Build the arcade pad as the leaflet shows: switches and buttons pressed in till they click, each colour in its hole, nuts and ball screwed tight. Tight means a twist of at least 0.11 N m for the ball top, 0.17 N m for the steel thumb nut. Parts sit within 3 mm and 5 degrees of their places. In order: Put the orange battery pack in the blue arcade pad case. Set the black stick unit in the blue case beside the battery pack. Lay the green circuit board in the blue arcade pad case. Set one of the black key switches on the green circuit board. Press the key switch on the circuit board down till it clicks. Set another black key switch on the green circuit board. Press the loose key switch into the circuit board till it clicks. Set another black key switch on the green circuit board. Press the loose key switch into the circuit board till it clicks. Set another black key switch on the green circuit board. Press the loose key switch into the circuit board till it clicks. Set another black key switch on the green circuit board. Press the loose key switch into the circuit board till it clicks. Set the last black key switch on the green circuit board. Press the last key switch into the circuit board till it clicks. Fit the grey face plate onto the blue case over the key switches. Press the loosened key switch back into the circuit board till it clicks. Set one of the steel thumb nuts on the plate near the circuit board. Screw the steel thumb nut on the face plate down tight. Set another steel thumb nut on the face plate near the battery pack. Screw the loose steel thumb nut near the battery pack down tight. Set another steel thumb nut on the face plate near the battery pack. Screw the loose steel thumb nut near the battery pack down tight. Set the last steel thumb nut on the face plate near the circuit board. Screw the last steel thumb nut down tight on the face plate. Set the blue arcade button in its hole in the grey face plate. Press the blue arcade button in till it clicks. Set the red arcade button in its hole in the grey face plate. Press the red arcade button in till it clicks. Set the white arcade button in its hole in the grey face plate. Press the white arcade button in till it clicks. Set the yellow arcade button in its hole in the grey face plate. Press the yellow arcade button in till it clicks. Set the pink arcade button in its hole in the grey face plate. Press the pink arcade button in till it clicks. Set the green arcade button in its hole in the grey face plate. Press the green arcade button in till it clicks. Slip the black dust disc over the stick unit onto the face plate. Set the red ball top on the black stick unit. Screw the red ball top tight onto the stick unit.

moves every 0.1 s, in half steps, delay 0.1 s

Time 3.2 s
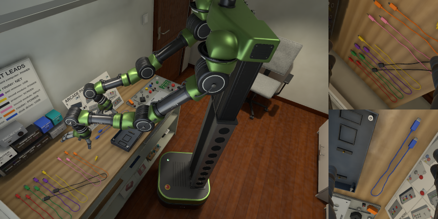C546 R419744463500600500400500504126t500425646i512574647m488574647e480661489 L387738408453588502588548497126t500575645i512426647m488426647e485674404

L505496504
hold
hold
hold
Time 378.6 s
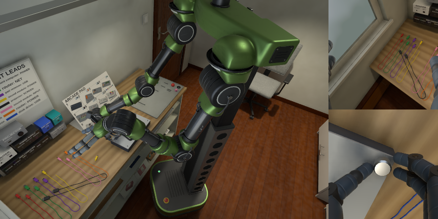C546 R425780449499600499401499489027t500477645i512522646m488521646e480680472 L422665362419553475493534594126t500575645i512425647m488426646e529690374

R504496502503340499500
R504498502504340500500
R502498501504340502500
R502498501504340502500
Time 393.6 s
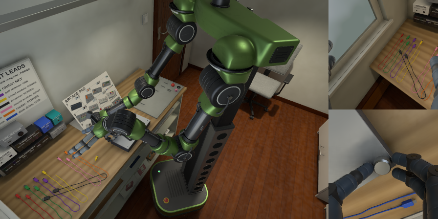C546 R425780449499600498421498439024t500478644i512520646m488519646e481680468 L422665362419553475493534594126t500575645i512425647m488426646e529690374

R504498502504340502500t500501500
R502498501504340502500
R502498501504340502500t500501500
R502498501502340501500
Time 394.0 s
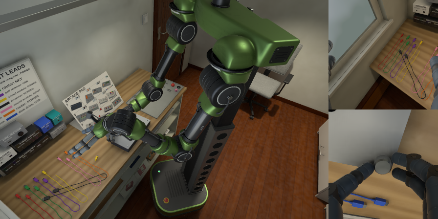C546 R425780449500600499496499400024t500479644i512520646m488519646e493686469 L422665362419553475494534594126t500575645i512425647m488426646e529690374

R502498501501340503500
R504498502501342503500
R502498501498350504500
R502498501498358504500
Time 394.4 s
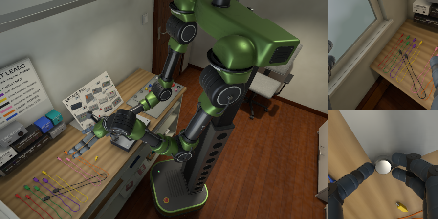C546 R425780449502600500573499432023t500479644i512520646m488519646e507691476 L422665362419553475494534594126t500575645i512425647m488426646e529690374

R500498500498372504500
R500500500498384504500t500499500
R498500499497410505500
R497498501497444505500
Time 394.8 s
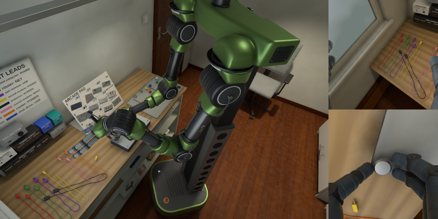C546 R426780449502600501600498499024t500478645i512520646m488519646e516692482 L422665362419553475494534594126t500575645i512425647m488426646e529690374

Rt500501500i500502500m500501500
Rt500500501m500502500
Rt500499501i500502500m500503501
hold
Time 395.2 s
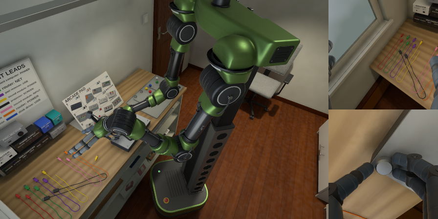C546 R425780449500600500597500523025t500478645i512521646m488520646e517693483 L422665362419553475494534594126t500575645i512425647m488426646e529690374

Rt500499500i500501500
Rt500505500i500496500m500496500
R502498501500504500500t500505500
R502498501500508500500i500496500m500495500
R502498501500514500500t500501500i500501500m500501500
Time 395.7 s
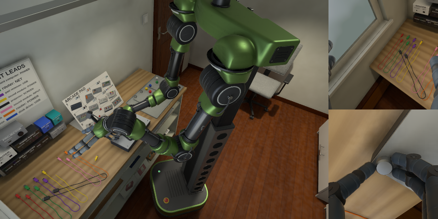C546 R425780449500600500597500522021t500481645i512519646m488518646e517693483 L422665362419553475494534594126t500575645i512425647m488426646e529690374

R503498499500524500500t500504498i500498499m500498499
R502498501500538500500t500510496i500493498m500493498
R502500501500562500500t500515493i500489496m500489496
R504500502500590500500
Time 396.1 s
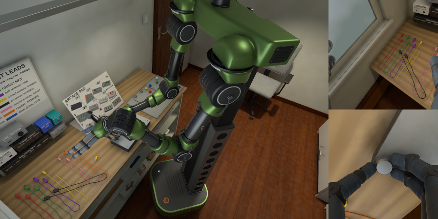C546 R425780449500600500600500508017t500483645i512517646m488516646e517693483 L422665362419553475494534594126t500575645i512425647m488426646e529690374

R504498502500614500500t500515495i500490497m500490497
R504498502500634500500m500491497
R504498502502646501500i500491497
R504498502502652501500t500515494m500492497
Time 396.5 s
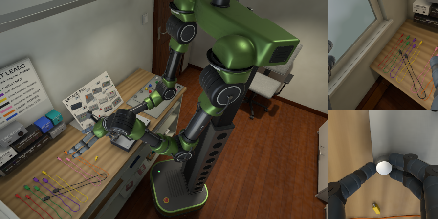C546 R425780449501600499591499459015t500483645i512515645m488515645e512692480 L422665362419553475494534594126t500575645i512425647m488426646e529690374

R504498500502654501500
R503498499503654499500
R503498499503654499500
R503498499502654496500
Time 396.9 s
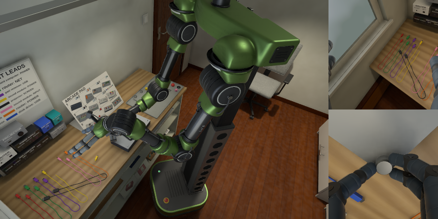C546 R425780449499600499521499402015t500483645i512516646m488515645e500688472 L422665362419553475494534594126t500575645i512425647m488426646e529690374

R504496497502654496500
R504496497499654497500
R504496497499654497500
R504496497499654497500
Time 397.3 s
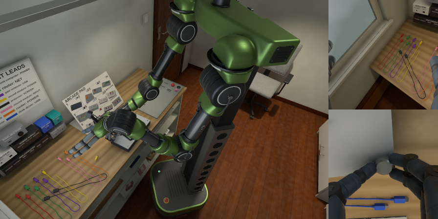C546 R426780449498600500442499419015t500483645i512516645m488515645e486682467 L422665362419553475494534594126t500575645i512425647m488426646e529690374

R502496496497654496500
R501496498497654496500
R501498498496654498500
R499498497496654498500
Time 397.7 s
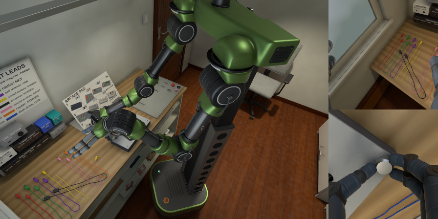C546 R426780449499600501401499488015t500483645i512516645m488515645e479679470 L422665362419553475493534594126t500575645i512425647m488426646e529690374

R499496497498654499500
R499496497497654501500
R499496497496634500500
R499496497496592500500
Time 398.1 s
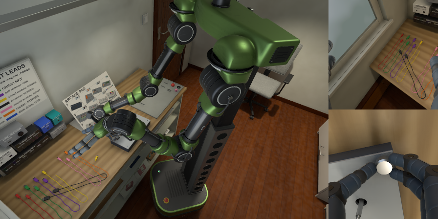C546 R426780449500600502424499564015t500483645i512516645m488515645e486684477 L422665362419553475493534594126t500575645i512425647m488426646e529690374

hold
hold
hold
Rm500489496
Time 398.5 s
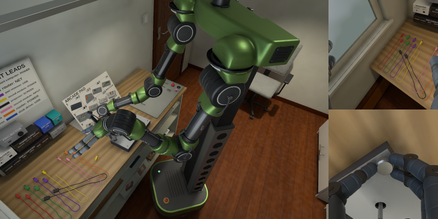C546 R426780448501600500446500584015t500484644i512515645m488517646e492687479 L422665362419553475494534594126t500575645i512425647m488426646e529690374

hold
R501498503499506502500t500517493i500489496m500486495
R501498503499514502500t500518492i500488496m500485495
R501498503500534500500m500485494
